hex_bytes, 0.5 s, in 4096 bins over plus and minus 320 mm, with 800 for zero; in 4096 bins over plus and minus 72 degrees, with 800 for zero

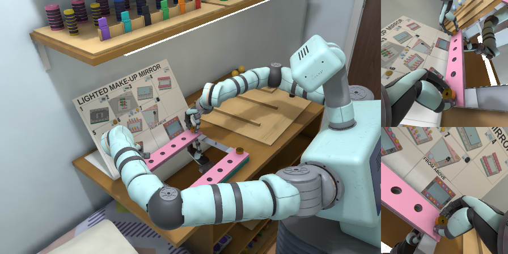R -22 704 1031, 0 100 -1, -67 1 75, 20, tips 14 24 104, 18 57 105, 3 57 105. L -210 704 820, 0 100 0, -6 0 -100, 21, tips 13 -23 104, 18 -57 105, 3 -55 105. Base. Camera 754, -3 56 83, 100 5 0

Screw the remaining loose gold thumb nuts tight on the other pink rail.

7FF8098057FA809D0DEED7F77FF8018008008008008008007FA7F4801804802D0AEDF7FB8198088037F88057FF7F8801800800800
